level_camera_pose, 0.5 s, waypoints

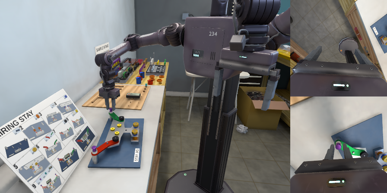R -209 486 997, 0 100 0, 93 0 -36, 28. L 237 192 444, 0 100 0, -67 0 74, 110. Base. Camera 1441, -1 39 92, 100 2 0
R448622499500600500593500464028 L559548361500600500433500574110 B500500500

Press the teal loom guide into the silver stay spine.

R454612516500600500588500453028
